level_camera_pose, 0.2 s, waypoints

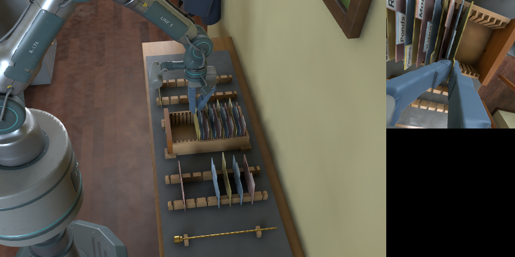R 11 941 976, -1 100 -1, -99 -1 -13, 1. Base. Camera 1041, 0 73 69, 100 -1 0
R503735494499600499401499487001 B500500500

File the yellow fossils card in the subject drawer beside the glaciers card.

R503737494499600499401499487000
